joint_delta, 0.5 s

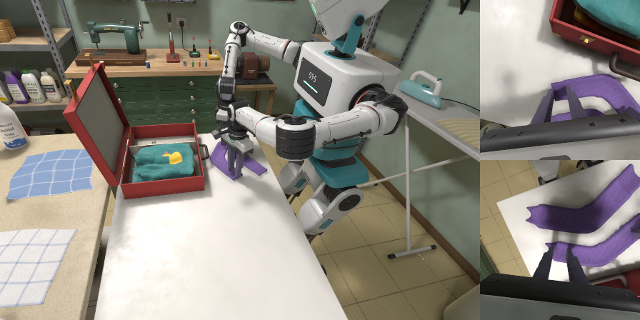R joints 103 42 -121 115 89 -66 -81, 396 -182 28, 0 0 -100, 47 88 0, 32. L joints 91 16 -106 100 -92 75 109, 403 26 27, 0 0 -100, 43 -90 0, 32. Torso joints 344. Base. Camera 618 729 681, -24 -74 -63, -96 26 7

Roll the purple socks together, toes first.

R491490483493487521505500 L487497491493486489500500 B500500500
